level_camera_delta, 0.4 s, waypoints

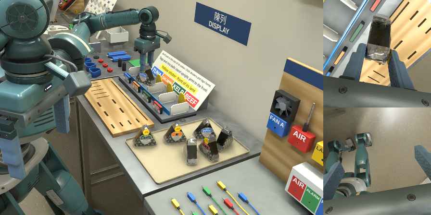R -166 312 399, 0 100 0, -27 0 -96, 110. L -29 513 1214, -1 100 -1, -59 -1 -80, 35. Base. Camera 725, 3 50 86, 100 -7 0

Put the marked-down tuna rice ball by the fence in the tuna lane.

R500500500 L469517640500526499498 B500500500
